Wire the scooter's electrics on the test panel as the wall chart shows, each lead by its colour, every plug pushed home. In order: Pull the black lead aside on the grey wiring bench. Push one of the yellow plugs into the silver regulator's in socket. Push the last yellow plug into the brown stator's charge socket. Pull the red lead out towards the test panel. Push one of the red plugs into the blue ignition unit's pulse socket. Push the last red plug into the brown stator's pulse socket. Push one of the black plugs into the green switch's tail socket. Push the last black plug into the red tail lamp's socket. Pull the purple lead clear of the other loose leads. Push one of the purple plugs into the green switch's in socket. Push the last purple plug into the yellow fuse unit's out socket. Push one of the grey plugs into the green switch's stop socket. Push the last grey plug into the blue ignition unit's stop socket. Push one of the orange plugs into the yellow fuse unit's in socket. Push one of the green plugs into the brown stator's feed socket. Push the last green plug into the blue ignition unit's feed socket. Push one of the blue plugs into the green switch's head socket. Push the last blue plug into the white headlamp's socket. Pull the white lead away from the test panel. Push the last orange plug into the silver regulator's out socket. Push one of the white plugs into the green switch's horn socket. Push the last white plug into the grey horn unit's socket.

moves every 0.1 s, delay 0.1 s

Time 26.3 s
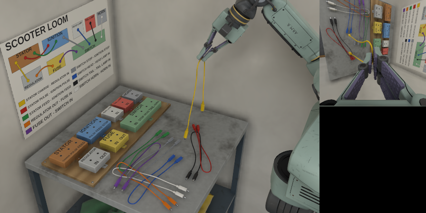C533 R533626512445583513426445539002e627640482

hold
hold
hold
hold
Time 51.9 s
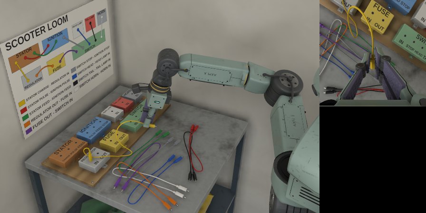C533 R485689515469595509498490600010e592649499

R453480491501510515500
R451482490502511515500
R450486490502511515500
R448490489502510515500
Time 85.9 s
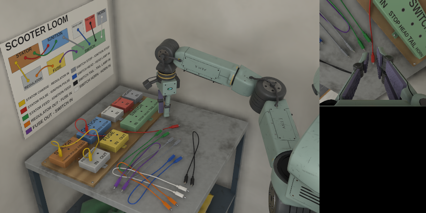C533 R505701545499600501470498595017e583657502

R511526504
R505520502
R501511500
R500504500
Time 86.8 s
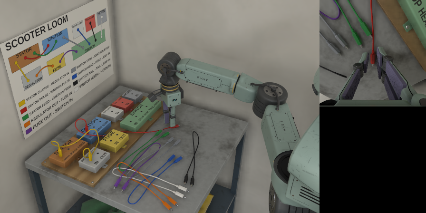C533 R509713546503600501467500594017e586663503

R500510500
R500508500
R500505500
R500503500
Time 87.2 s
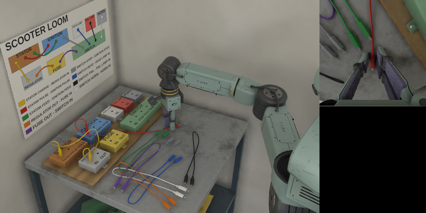C533 R509717547503600501467500594017e586665503

hold
R500501500499500500482
hold
hold
hold
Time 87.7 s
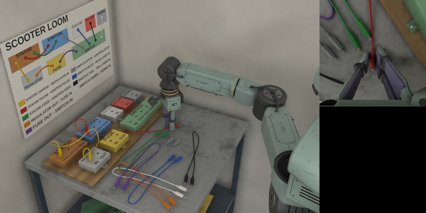C533 R509718547503600501467500595013e586665503

hold
hold
hold
hold
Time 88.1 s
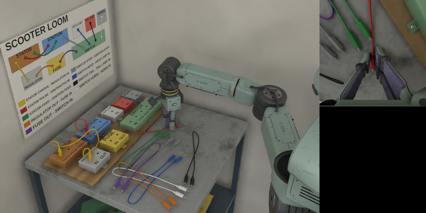C533 R509718547503600501467500595010e586665503

R493487497500501501500
R485472494501503503500
R476463491501505507500
R470462489501507510500
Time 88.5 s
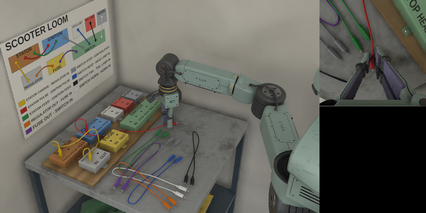C533 R506712545501600501469499595010e585663503

R465464488501509512500
R461466486501510513500e492494498
R459467485501510514500e490496499
R459468485502511515500
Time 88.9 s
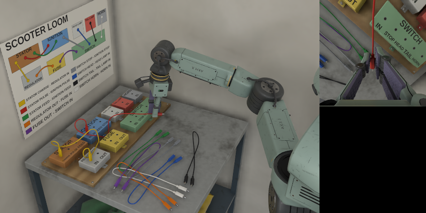C533 R491696540484599504482494598010e581658502

R459472485502511515500
R459476484501510515500
R456481483501511515500
R457488483502511515500
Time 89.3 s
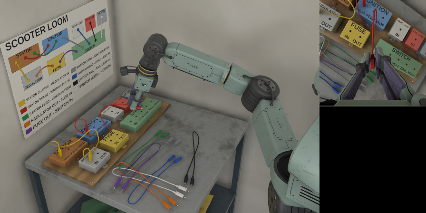C533 R473683533464593510500490599010e577656501

R456492482502511515500
R456495482502511515500
R455498481502511515500
R454499480501511516500
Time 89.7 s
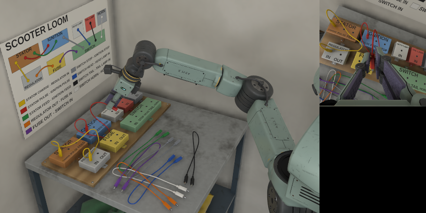C533 R454679525448583519520490598010e571656500

R454498479501511516500
R453499479502511515500
R453501479502510514500
R454507479502509513500
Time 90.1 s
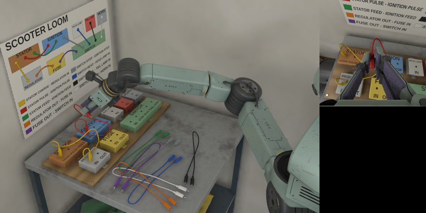C533 R434678516435569530538495593010e562656499

R461521483502507510500
R471535487501505507500
R484541494
R495539498501501501500
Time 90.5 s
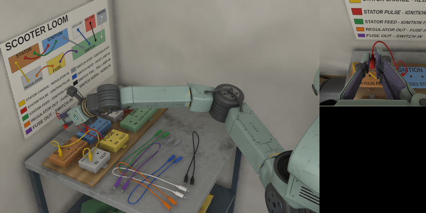C533 R417686508429558539548500588010e549662496

R500532500
R500522500
R500512501
R501504500
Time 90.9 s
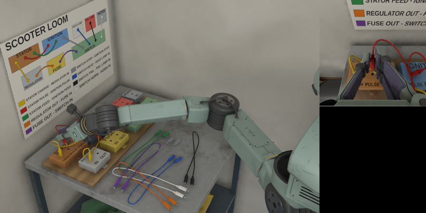C533 R415700507428557540548500587010e548669497

hold
R500500500
hold
R500502500
R502504500
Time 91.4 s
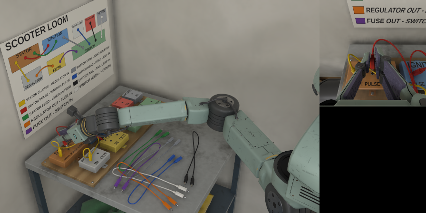C533 R415701507428557540548500587010e548670497

R503506499
R503506498
R503506498
R503506499
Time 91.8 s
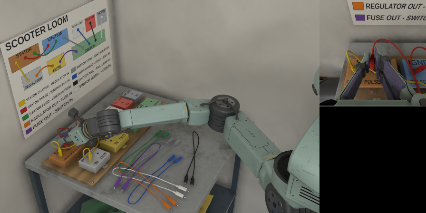C533 R416703507428557540548500587010e549671498

R504507498
R506506497
R508506496
R509506495
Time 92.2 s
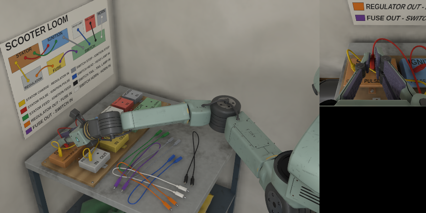C533 R417703506427555540548500587010e550671498

R508506495
R508506495
hold
R501506500
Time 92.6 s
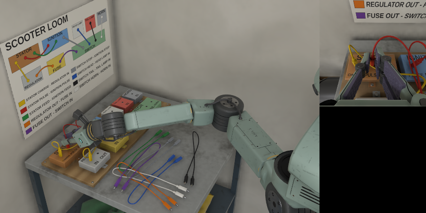C533 R420703505428556540548500587011e553671499

R499508501
R499511501
R499514501
R499516501
